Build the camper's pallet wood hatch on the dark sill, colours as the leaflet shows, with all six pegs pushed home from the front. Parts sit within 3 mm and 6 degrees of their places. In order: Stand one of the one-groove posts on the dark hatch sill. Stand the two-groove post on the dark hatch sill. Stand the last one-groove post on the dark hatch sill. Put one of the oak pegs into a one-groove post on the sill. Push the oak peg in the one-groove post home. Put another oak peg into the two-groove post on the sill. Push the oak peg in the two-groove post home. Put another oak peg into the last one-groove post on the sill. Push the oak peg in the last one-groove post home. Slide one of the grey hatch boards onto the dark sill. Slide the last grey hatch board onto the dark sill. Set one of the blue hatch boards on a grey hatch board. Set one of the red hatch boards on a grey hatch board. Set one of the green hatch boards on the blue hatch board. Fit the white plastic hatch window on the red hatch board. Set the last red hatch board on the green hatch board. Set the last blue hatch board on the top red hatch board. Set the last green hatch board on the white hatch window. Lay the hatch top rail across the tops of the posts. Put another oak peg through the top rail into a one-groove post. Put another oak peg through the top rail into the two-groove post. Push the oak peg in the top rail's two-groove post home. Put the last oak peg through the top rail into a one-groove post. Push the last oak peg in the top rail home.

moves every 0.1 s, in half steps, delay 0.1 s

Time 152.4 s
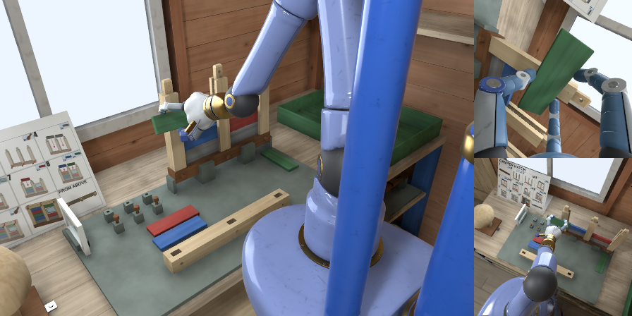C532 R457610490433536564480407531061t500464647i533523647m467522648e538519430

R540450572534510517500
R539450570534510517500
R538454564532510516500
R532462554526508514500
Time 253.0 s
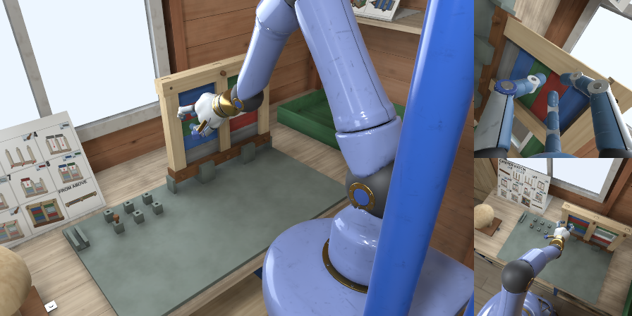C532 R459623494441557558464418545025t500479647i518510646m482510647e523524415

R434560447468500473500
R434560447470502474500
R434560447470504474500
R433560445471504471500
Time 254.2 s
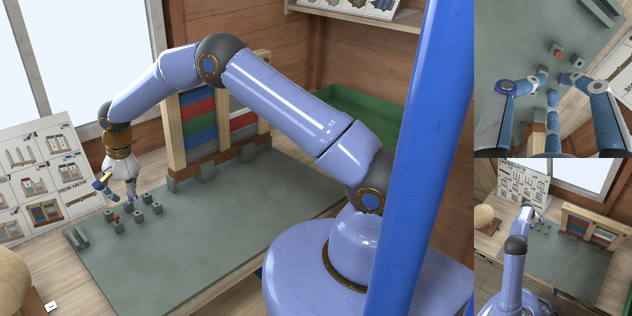C532 R415661457494600508437490577025t500479647i518510646m482510647e486561420

R471520476491500491500
R485508487494500496500
hold
hold
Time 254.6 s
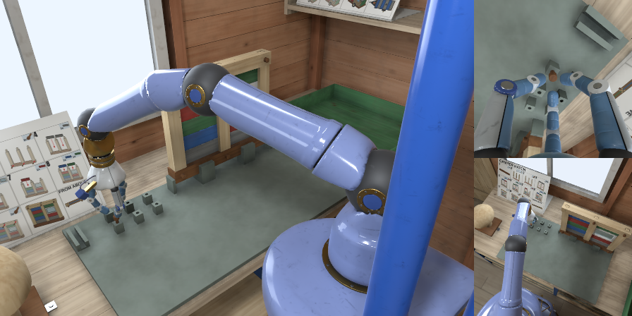C532 R412663454497600504437495578025t500479647i518510646m482510647e482569420

R501500502
R501502502
R501512502
R501524502
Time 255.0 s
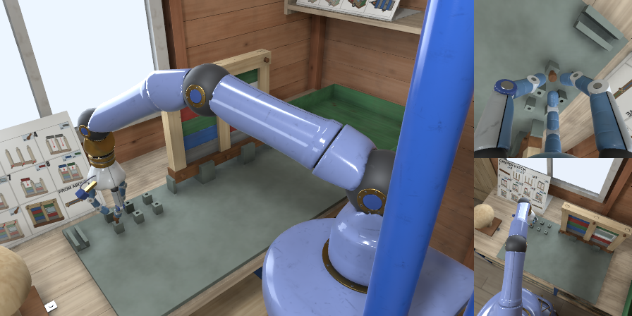C532 R412664454497600504437495578025t500479647i518510646m482510647e482570420

R498528501503498501500
R498526501
R500516500
R500506500
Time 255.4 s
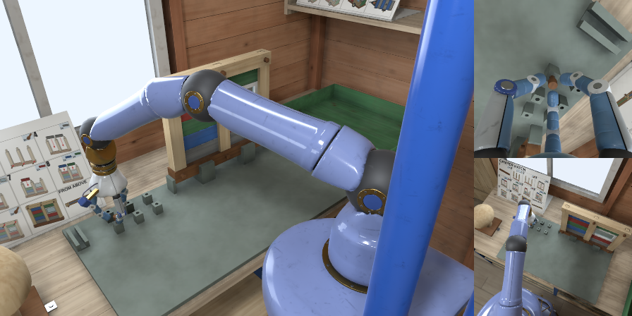C532 R412669455497600505436494577025t500479647i518510646m482510647e481573420

hold
hold
Rt500504500i498499500m503499500
Rt500506500i496498500m504498500
Ri496498500m504498500
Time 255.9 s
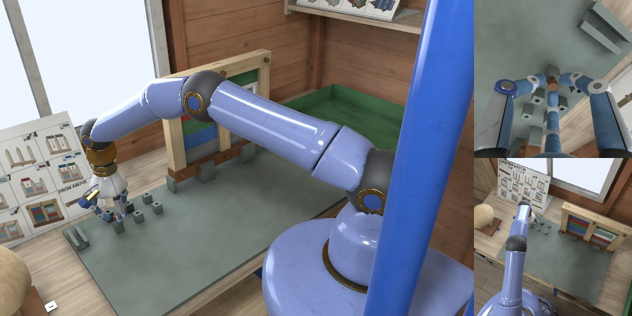C532 R412669455497600505436494577021t500482647i517509647m484509647e481572420

Rt500506500i496498500m504497500
Rt500506500i496498500m505497500
Rt500506500i496498500
Rt500502499i499500499m501500499
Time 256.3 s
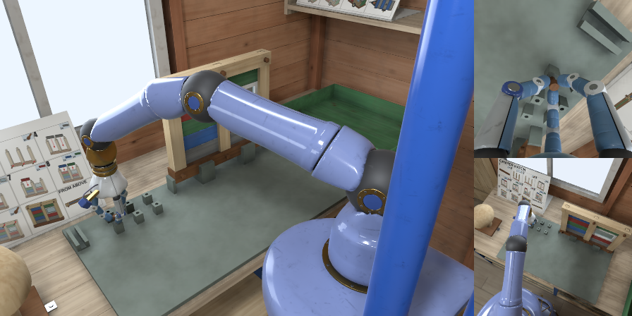C532 R412669455497600505436494577012t500487648i514508647m488507647e481572420

Rt500506496i493496496m507496496
Rt500511493i487493492m513492491
Rt500514492i483490490m517490489
hold
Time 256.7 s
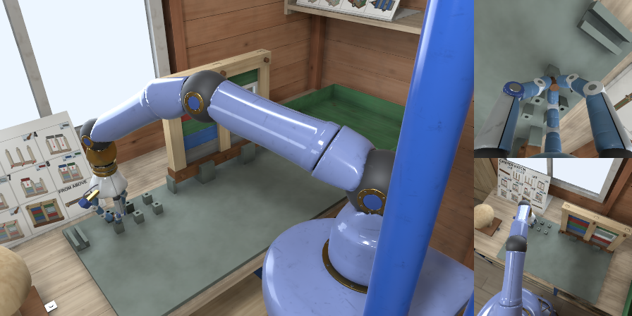C532 R412669455497600505436494577009t500489646i512507646m489506646e481572420

Ri485491491m516491491
hold
hold
R500484500
R501468502501500502500
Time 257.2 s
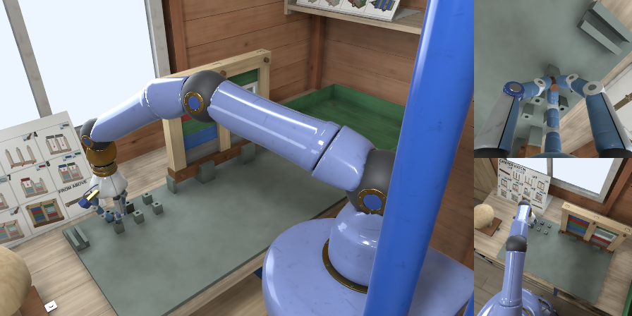C532 R412667455496600505436494577009t500489646i512507646m489506646e482572420

R509452505503498507500
R517444508508498512500
R530448513512498521500
R539458517515496528500
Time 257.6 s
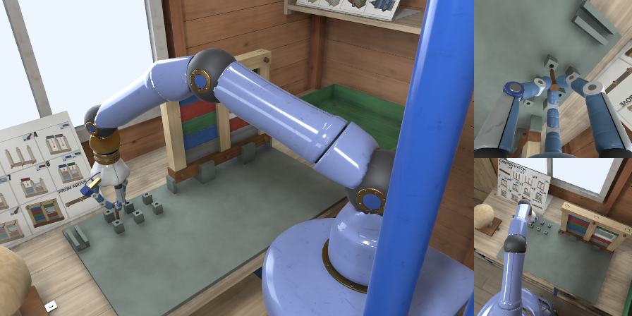C532 R416657457484598512437481575009t500489646i512507646m489506646e488557419

R544464519517494532500
R544464519520494533500
R546466518520496533500
R545466517519496531500
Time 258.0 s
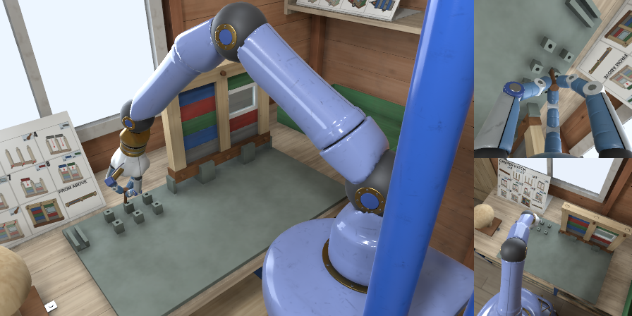C532 R425649461461589524442456568009t500489646i512507646m489506646e500540417

R544468519521496530500
R543468517522496529500
R544468515524500528500
R543468513525502526500
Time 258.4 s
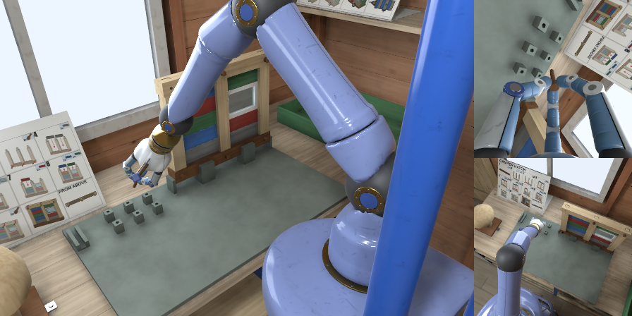C532 R433642465444574537452434558009t500489646i512507646m489506646e507531412

R542468514529504524500
R540466515532504521500
R539462517533506520500
R541458521532508521500
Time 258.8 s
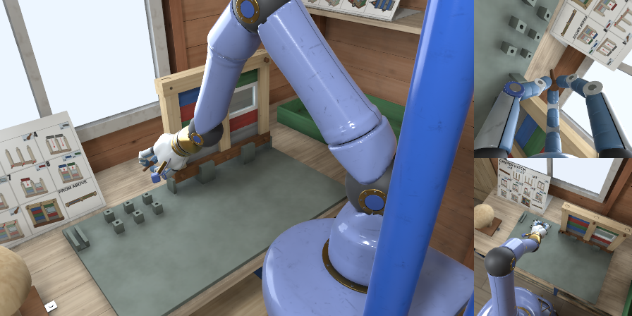C532 R442634469435554553465417543009t500489646i512507646m489506646e507528405

R541450527532510521500
R539442532532512521500
R538434535532512521500
R538430540532510522500
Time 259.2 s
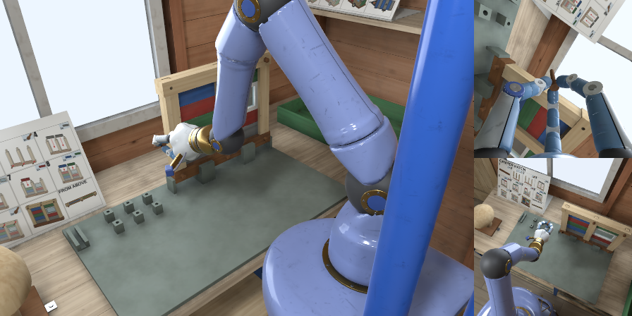C532 R449622474433534566479406528009t500489646i512507646m489506646e508527403

R538426544532510522500
R536424545530510521500
R533428542529510520500t500512494i485490491m517492490
R528440536525508517500
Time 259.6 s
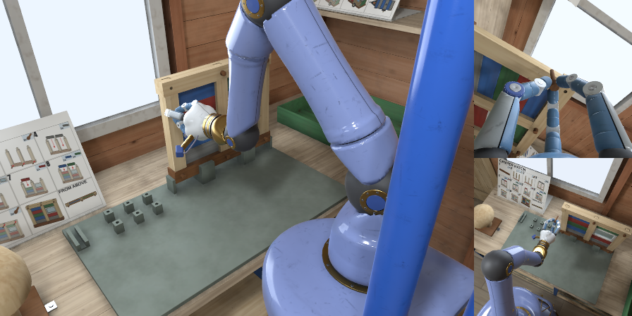C532 R457606483435509575494400508009t500489646i512507646m489506646e510526404

R520456528517506514500
R513472518511504510500
R507486510
hold
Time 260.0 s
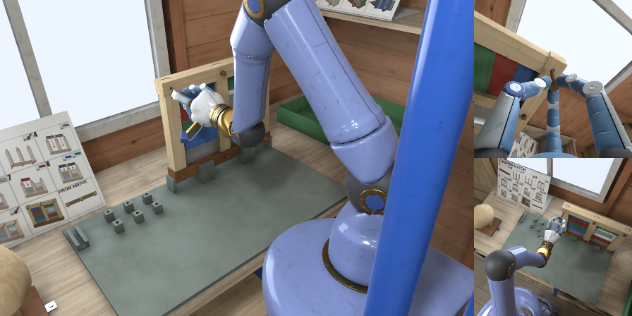C532 R461599487437498577501400499009t500489646i512507646m489506646e511526406

hold
hold
R497498503
R495496509
R492496512
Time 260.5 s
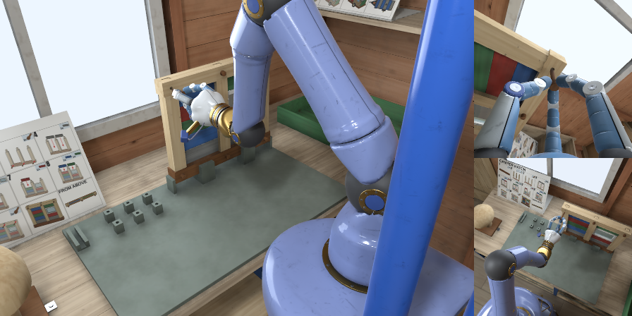C532 R460598488437498577502400498009t500489646i512507646m489506646e510526406

R491498513e488506499
R489502514e485508500
R487502515e489510505
R486504517
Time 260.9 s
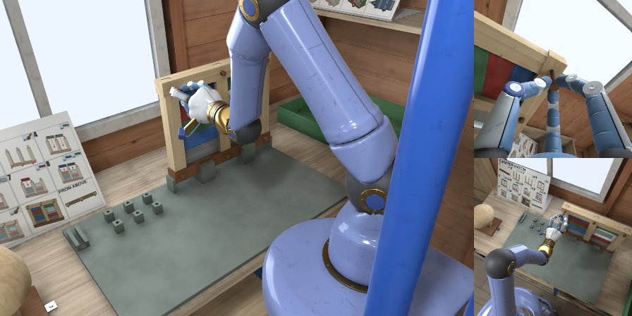C532 R458599491437498577502400498009t500489646i512507646m489506646e508528407

R484504518
R482502519
R484500518i484491491m516491490
R492500510
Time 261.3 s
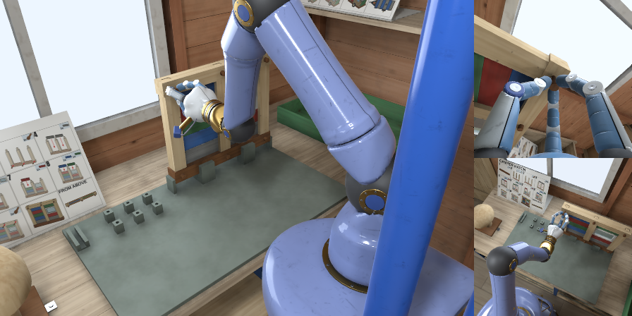C532 R454599496437498577502400498009t500489646i513506646m489506646e506530408

hold
hold
R501500502t500509495i488493493m512493493
R499500503t500503499i496498498m504498498
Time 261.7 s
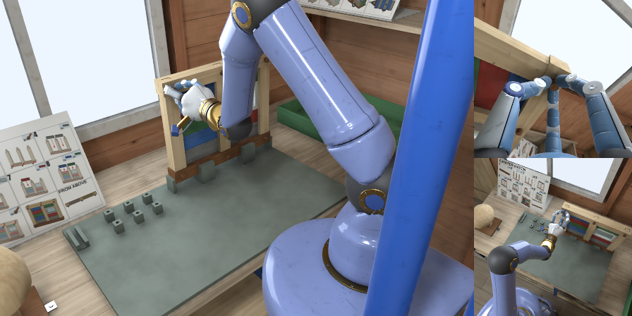C532 R454599496437498577502400498009t500489646i512506646m489506646e506530408

Rt500499500i501500500m499500500
R498500501t500499500i501501500m499501500
Rt500498500i501501500m499501500
Rt500498500i502501500m498501500
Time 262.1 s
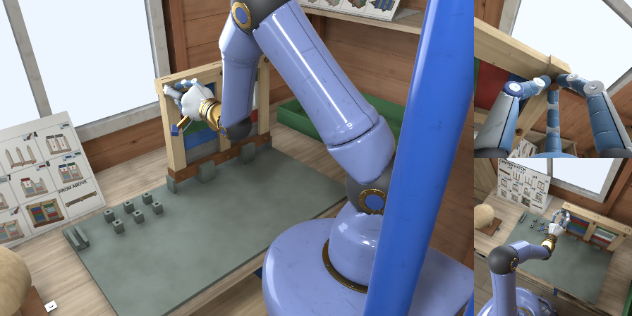C532 R454599496437498577502400499013t500487647i514507646m488507646e506530409

R506498493t500494500i505503500m495503500
R513498485
R518500481i502502500
R517498483
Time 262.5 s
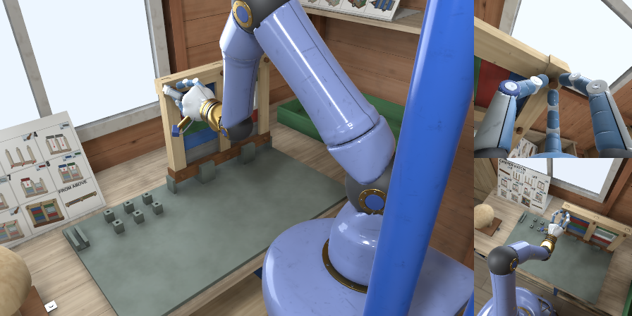C532 R455599494437498577502400499023t500481647i518510646m484509646e507529408

R508488490i499500500
R503478497
R500474500
R498476501
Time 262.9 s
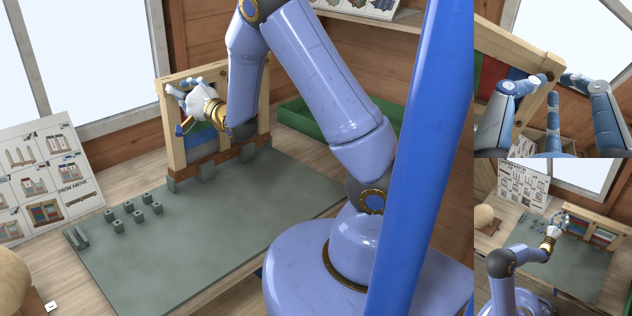C532 R457596492437498577502400499024t500481647i518510646m483510647e510526406

R495484504
R491494509
R490498511
R490500511
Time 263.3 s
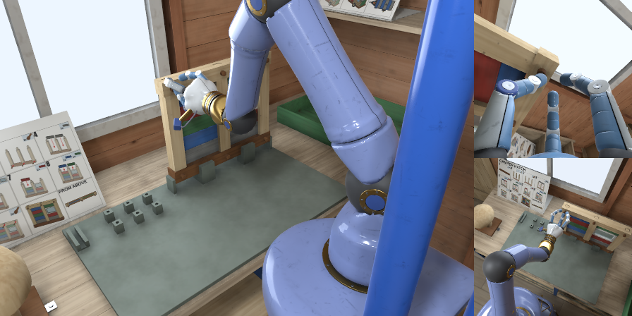C532 R455594494437498577502400499024t500481647i518510646m483510647e511526405

R494500507
Rt500499500
hold
hold
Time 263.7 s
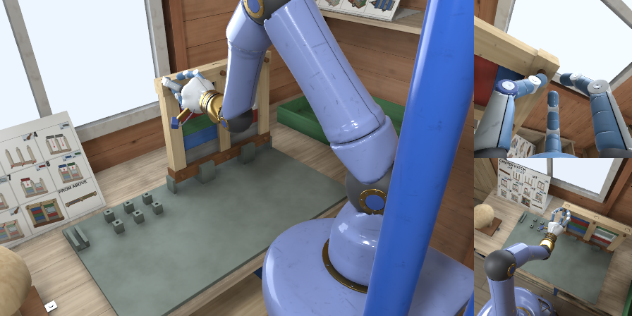C532 R455594495437498577502400499024t500481647i518510646m483510647e511526406

R507498492t500493499i504503500m496503500
R514496483t500486499i509505500m491505500
R512480473t500483499i514508500m486508500
R503460468t500487500i512507500m487507500
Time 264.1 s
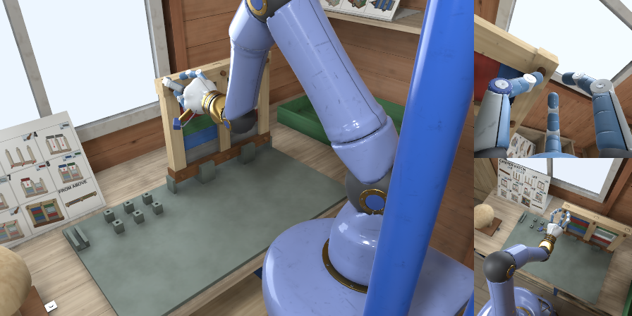C532 R457592492437498577502400499043t500469646i524514646m476514647e513524404

R495440460
R491426456
R488420450i502501500
R489420452
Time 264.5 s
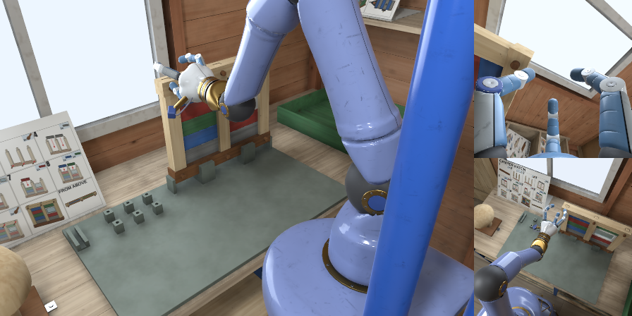C532 R455578483437498577502400499060t500462646i532519646m467519647e527516394

R490428459
R490440465
R493456475
R495472485
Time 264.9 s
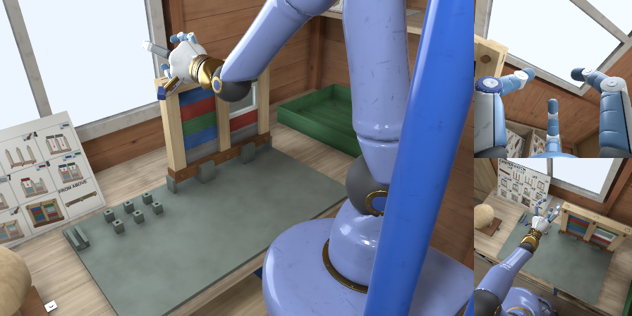C532 R453565475437498577502400499060t500462646i533519646m467519647e539512388

R498486492
hold
R500498500
hold
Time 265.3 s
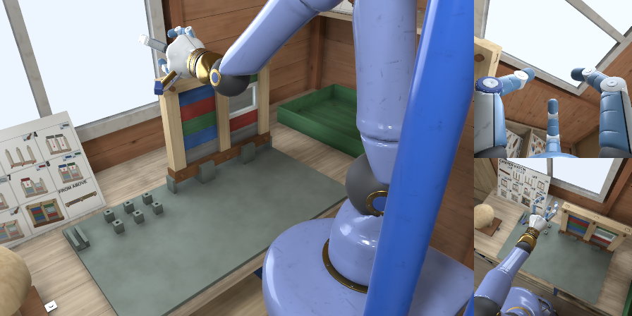C532 R453563474437498577502400499060t500462646i533519646m467519647e541512387

hold
hold
hold
hold
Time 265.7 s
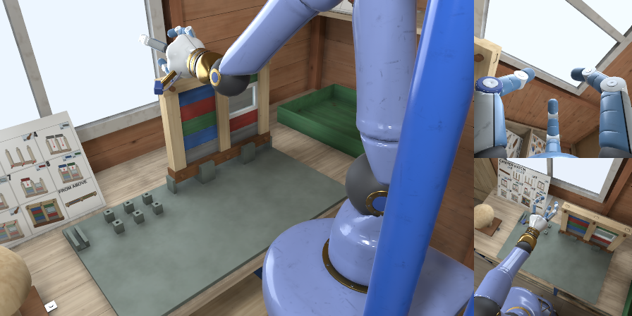C532 R453563474437498577502400499060t500462646i533519646m467519647e541512387

hold
hold
hold
hold
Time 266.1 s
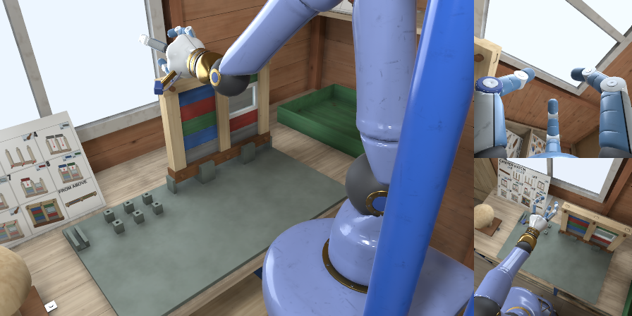C532 R453563474437498577502400499060t500462646i533519646m467519647e541512387

done
